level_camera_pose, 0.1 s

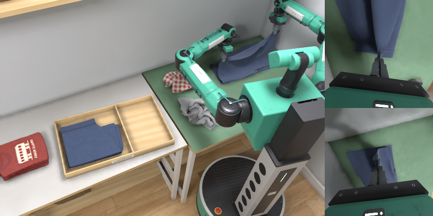R 780 1171 1668, 7 99 -12, 38 -14 -91, 3. L 423 1248 1467, 5 100 -9, 35 -10 -93, 3. Base. Camera 2166, 2 76 64, 100 -3 0
R695793667507599488538486409003 L606812617505600491535490407003 B500500500

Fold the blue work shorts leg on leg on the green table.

R693799672504600493539492408006 L605815620504600493535492407002
